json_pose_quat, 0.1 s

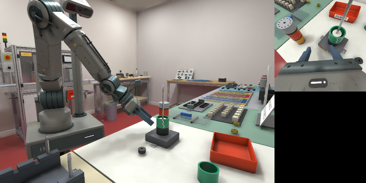R 434 316 67, 42 60 -67, 82 -57 0, 66. Camera 903 -82 286, -80 57 -16, 58 81 -1
{"arm": {"position": [0.434, 0.316, 0.067], "rotation": [0.185, -0.810, -0.425, -0.359], "gripper": 0.066}}

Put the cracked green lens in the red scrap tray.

{"arm": {"position": [0.478, 0.296, 0.080], "rotation": [0.188, -0.806, -0.441, -0.348]}}
